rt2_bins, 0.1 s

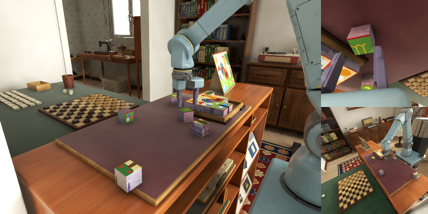R 477 46 82, 0 1 -100, 49 87 0, 52. Base. Camera 125 609 309, 58 -74 -34, -78 -62 0

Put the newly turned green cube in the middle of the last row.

0 128 128 124 128 128 128 72 128 128 128
